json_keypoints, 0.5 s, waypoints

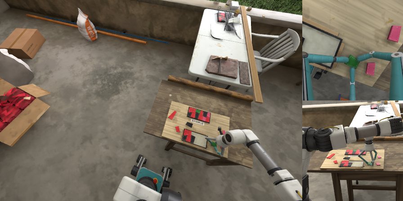R 503 -359 -5, 0 0 -100, -3 -100 0, 29, tips 0 -19 166, 19 10 168, -20 11 167. Base. Camera 181 15 1025, 43 19 -89, 39 -92 -1
{"arm": {"points": [502.9, -358.4, 114.6, 503.8, -334.0, -5.4, 502.3, -383.0, -5.4], "thumb": [0.0, -19.2, 165.9], "index": [18.7, 10.1, 167.5], "middle": [-19.7, 10.6, 167.4]}, "base": [0.0, 0.0, 0.000]}

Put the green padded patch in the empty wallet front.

{"arm": {"points": [502.3, -358.2, 128.6, 502.9, -341.2, 8.5, 501.9, -375.4, 8.6], "thumb": [0.0, -14.9, 164.0], "index": [10.2, 6.6, 163.3], "middle": [-10.7, 7.0, 163.5]}, "base": [0.1, -0.1, 0.000]}
